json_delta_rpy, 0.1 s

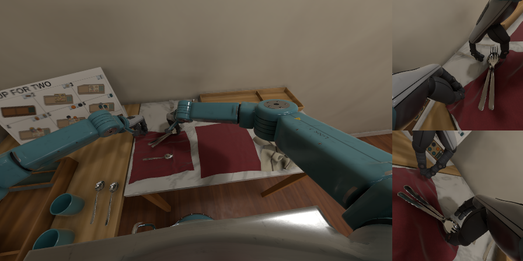R 561 46 870, 0 0 -100, 89 46 0, 48, tips 15 15 124, 21 78 125, 4 78 125. L 535 191 893, 0 -11 -99, -98 21 -3, 0, tips 15 -42 124, 21 -52 126, 4 -52 125. Base. Camera 127 -9 1402, 60 -8 -79, -13 -99 0

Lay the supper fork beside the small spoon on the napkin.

{"right": {"position": {"x": 0.1, "y": 0.1, "z": -3.4}}}
